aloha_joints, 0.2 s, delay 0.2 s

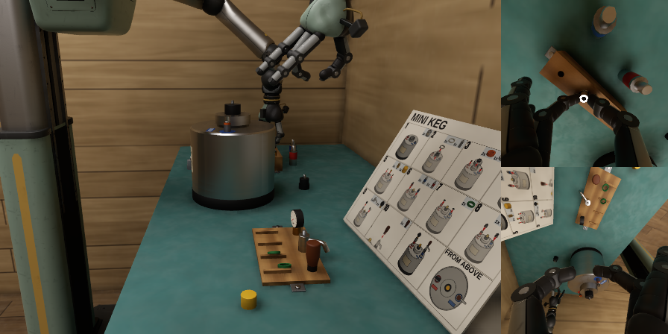R joints 112 51 -120 93 -71 30 -72, 527 -288 341, -13 28 -95, -91 -41 1, 23, tips 0 -21 129, 23 102 129, 0 19 131, -23 103 129. L joints 82 45 -126 77 -48 3 -105, 535 384 70, 1 0 -100, 64 -76 0, 7, tips 0 12 144, 23 -84 143, 0 -13 146, -23 -85 141. Torso joints 824. Base. Camera 355 -1030 388, 7 96 -28, 100 -7 0
[1.437, 0.788, -2.194, 1.338, -0.841, 0.050, -1.838, 0.06, 0.000, 0.012, 0.144, 0.023, -0.084, 0.143, 0.000, -0.013, 0.146, -0.023, -0.085, 0.141, 1.958, 0.890, -2.091, 1.631, -1.244, 0.528, -1.248, 0.18, 0.000, -0.021, 0.129, 0.023, 0.102, 0.129, 0.000, 0.019, 0.131, -0.023, 0.103, 0.129, 0.824, 0.000, 0.000, 0.000]

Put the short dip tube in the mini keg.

[1.495, 0.826, -2.185, 1.405, -0.892, 0.042, -1.828, 0.00, 0.000, 0.008, 0.142, 0.023, -0.082, 0.144, 0.000, -0.006, 0.143, -0.023, -0.081, 0.143, 1.958, 0.891, -2.091, 1.631, -1.244, 0.528, -1.248, 0.18, 0.000, -0.021, 0.129, 0.023, 0.103, 0.130, 0.000, 0.020, 0.131, -0.023, 0.102, 0.130, 0.824, 0.000, 0.000, 0.000]
